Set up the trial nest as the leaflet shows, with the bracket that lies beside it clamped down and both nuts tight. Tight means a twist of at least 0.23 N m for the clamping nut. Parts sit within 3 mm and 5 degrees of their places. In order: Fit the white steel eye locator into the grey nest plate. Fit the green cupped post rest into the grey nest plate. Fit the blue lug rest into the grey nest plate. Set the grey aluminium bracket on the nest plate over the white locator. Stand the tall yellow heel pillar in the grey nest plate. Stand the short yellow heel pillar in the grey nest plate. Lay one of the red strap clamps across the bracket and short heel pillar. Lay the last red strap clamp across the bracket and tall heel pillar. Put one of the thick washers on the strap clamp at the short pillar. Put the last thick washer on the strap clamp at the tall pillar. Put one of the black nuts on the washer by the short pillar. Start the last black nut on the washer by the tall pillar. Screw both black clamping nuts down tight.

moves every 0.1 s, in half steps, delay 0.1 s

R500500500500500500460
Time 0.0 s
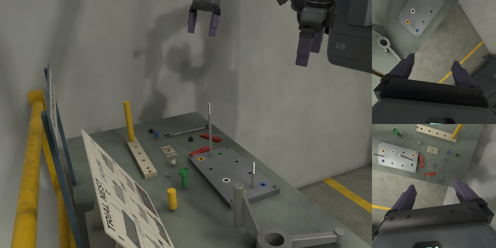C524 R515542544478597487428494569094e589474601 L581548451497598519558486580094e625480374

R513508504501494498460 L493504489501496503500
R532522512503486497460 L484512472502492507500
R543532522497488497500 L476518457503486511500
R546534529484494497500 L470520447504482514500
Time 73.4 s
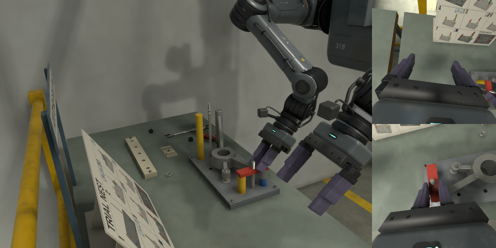C524 R547626444439575475461500592029e550520495 L548590363436575483475500597092e660521346

hold
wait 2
R502476501
R503450503
R498426512e497440522
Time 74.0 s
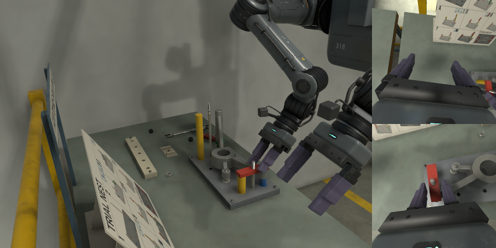C524 R547624444440575475461500592037e550519496 L548590363436575483475500597092e660521346

R490412524500498500500e491426543
R477412541500494500500e482424570
R463420553502492501500e475432595
R458422556500492500500e479440609
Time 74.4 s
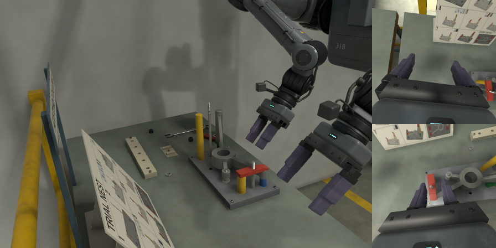C524 R545606449440575473459500591037e548504506 L548589363436575483475500597092e660521346

R458422556499492502500
R459422557500492500500
R458422556500494500500
R458422556500494500500
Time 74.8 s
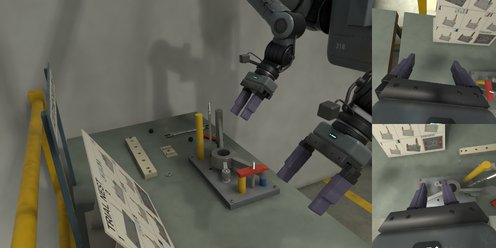C524 R536588462441575469454500589037e544492532 L548590363436575483475500597092e660521346

R460422555500492500500
R458424556500492500500e529486630
R458424556500492500500
R458422556500492500500
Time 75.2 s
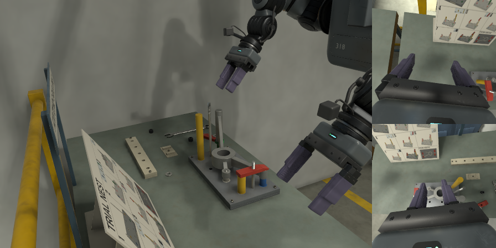C524 R526571474443575466449500586037e548487562 L548590363436575483475500597092e660521346

R458422556499492502500
R458422556499492502500
R460424555500494500500e540514575
R464430549500494500500e537510557
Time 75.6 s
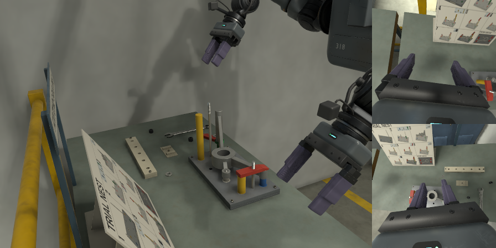C524 R517553487445574462443500582037e556490586 L548589363436575483475500597092e660521346

R468440542500494500500
R475458532500496500500
R483472520
R493486508
